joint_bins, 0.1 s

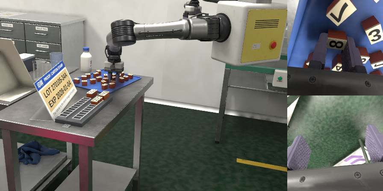R joints 102 27 -89 88 100 -97 62, 561 -108 301, 0 0 -100, 0 -100 0, 94. L joints 82 76 -106 100 83 -67 -15, 438 492 32, 0 0 -100, 65 76 0, 27. Torso joints 337. Base. Camera -1077 1242 572, 80 -50 -35, -51 -86 5

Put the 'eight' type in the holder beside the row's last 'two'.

128 128 128 128 128 128 128 255 128 128 128 128 128 127 128 61 128 128 128 128
